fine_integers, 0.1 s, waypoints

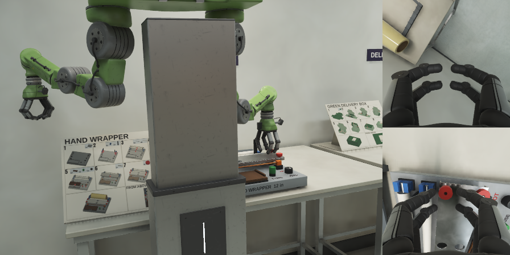R 299 -498 113, 1 -1 -100, -99 -12 -1, 39, tips 19 -28 146, 18 27 146, -18 27 146, -18 -27 146. L 497 492 311, 0 0 -100, -57 82 0, 14, tips 18 15 131, 18 -15 131, -18 -15 130, -18 15 131. Base. Camera -980 281 462, 94 -30 -15, -31 -95 -4
29946,-49754,11292,23501,-20758,231,3897,1855,-2751,14590,1842,2746,14622,-1842,2724,14638,-1842,-2722,14631,49711,49201,31129,9319,-29984,-29,1370,1841,1499,13053,1842,-1471,13050,-1842,-1456,13037,-1842,1515,13059,0,0,0

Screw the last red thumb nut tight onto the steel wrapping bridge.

28919,-50244,11273,28799,-12520,242,3915,1854,-2807,14591,1842,2807,14614,-1842,2686,14639,-1842,-2690,14643,49731,49203,31128,9319,-29983,-28,1299,1841,1534,13051,1842,-1448,13042,-1842,-1467,13030,-1842,1534,13051,0,-18,-1
